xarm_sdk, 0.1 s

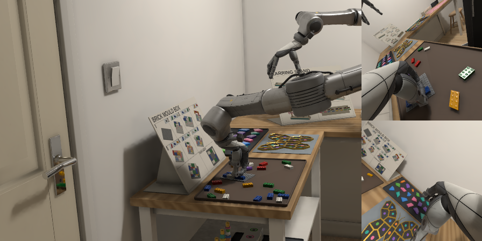R 524 -422 298, 0 0 -100, 100 0 0, 104, tips 9 -10 133, 25 112 135, 7 113 135, -11 113 131. L 670 89 19, 0 0 -100, 40 92 0, 0, tips 19 -45 120, 21 -55 121, 7 -47 76, -11 -44 68. Camera 469 1637 528, 24 -95 -19, -97 -23 -6
right.set_servo_cartesian([523.8, -421.6, 297.7, -180.0, 0.0, 90.0])
right.set_gripper_position(850)
right.move_thumb(8.8, -10.0, 133.1)
right.move_index(24.9, 112.3, 134.9)
right.move_middle(6.5, 112.7, 135.3)
right.move_ring(-11.4, 113.1, 131.3)
left.set_servo_cartesian([669.9, 89.5, 19.3, 179.9, -0.1, 156.7])
left.set_gripper_position(0)
left.move_thumb(19.0, -45.5, 120.1)
left.move_index(20.8, -54.8, 121.2)
left.move_middle(6.9, -47.3, 75.9)
left.move_ring(-11.1, -43.6, 67.9)

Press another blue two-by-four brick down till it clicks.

right.set_servo_cartesian([524.8, -421.3, 297.1, -179.8, 0.0, 90.0])
left.set_servo_cartesian([669.9, 90.3, 2.1, 179.8, -0.2, 156.7])
left.set_gripper_position(4)
left.move_thumb(20.0, -60.7, 114.8)
left.move_index(22.6, -41.6, 114.4)
left.move_middle(6.9, -47.3, 73.5)
left.move_ring(-11.1, -43.6, 65.6)
